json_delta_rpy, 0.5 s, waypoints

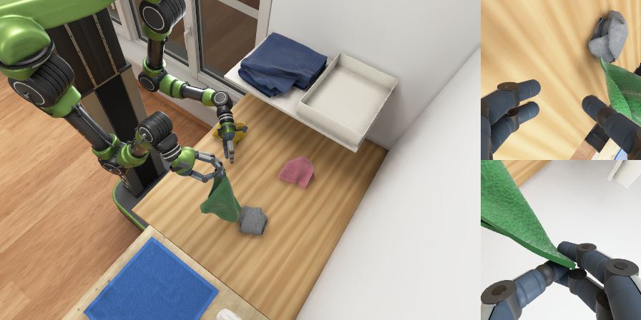R 560 -34 406, 78 52 -35, -17 71 68, 0, tips 0 0 142, 12 5 148, -12 -4 144. L 449 156 142, 47 -39 -79, 62 -49 61, 39, tips 0 29 146, 12 -27 147, -12 -28 146. Base. Camera 870 -376 1241, -30 43 -85, 77 64 5

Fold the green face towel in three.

{"right": {"position": {"x": -0.4, "y": 1.9, "z": -1.2}, "thumb": {"thumb_x": 0.0, "thumb_y": 23.8, "thumb_z": -16.7}, "index": {"index_x": 0.0, "index_y": -26.5, "index_z": -15.4}, "middle": {"middle_x": 0.0, "middle_y": -18.7, "middle_z": -11.9}}, "left": {"position": {"x": -0.2, "y": -0.4, "z": 0.7}, "thumb": {"thumb_x": 0.0, "thumb_y": -0.3, "thumb_z": -0.1}, "index": {"index_x": 0.0, "index_y": -0.1, "index_z": -0.1}, "middle": {"middle_x": 0.0, "middle_y": -0.1, "middle_z": -0.1}}, "base": {"forward": 0.1, "left": 0.1, "turn_left": 0.0}}
